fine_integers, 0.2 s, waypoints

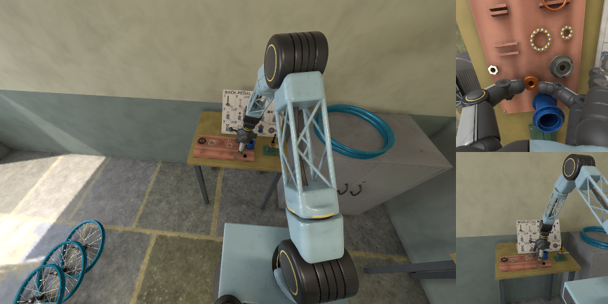R 703 179 22, 2 13 -99, 98 -18 0, 22, tips 0 -25 158, 30 113 167, 0 20 160, -30 112 167. Camera 14 210 867, 61 5 -79, 8 -100 0
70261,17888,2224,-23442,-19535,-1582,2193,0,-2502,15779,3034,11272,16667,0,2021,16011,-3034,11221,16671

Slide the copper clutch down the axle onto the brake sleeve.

70260,17884,2248,-23443,-19535,-1583,712,0,-1838,15469,3034,10480,17162,0,1171,15583,-3034,10414,17168
